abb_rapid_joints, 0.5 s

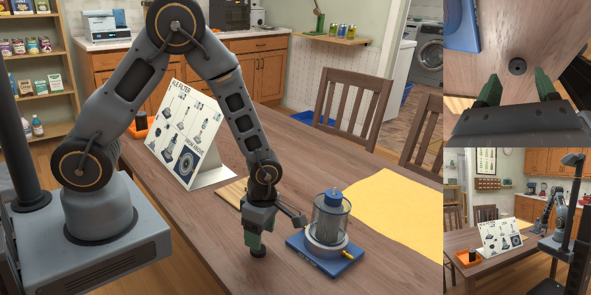R joints 29 30 126 1 23 -143, 377 -172 817, 1 0 -100, -91 -41 -1, 62. Torso joints 483. Base. Camera -44 -634 1358, 50 74 -45, 83 -56 0
MoveAbsJ [28.6,30.5,125.7,0.6,23.3,-143.4], vmax, fine, tool0;
g_MoveTo 62.0;
Set_torso [483.2];
Set_base [0.0,0.0,0.0];

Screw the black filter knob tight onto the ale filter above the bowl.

MoveAbsJ [28.6,31.6,125.6,0.6,22.2,-143.4], vmax, fine, tool0;
Set_base [-0.1,0.0,0.0];
